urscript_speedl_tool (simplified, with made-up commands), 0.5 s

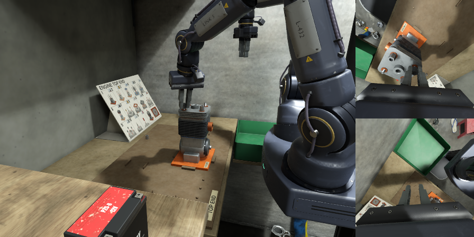R 310 51 1112, 0 100 0, 45 0 -89, 21. L 21 204 786, -7 96 29, -97 0 -25, 13. Base. Camera 1242, 0 31 95, 100 1 0

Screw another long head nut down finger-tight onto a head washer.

right: speedl(in_tool([0.000, 0.000, 0.000, 0.00, 0.00, 0.00]), a=5)
right: rq_move(205)
left: speedl(in_tool([-0.006, 0.009, 0.002, 0.60, 0.00, 2.01]), a=5)
left: rq_move(255)
set_base([0.000, 0.000, -0.002])
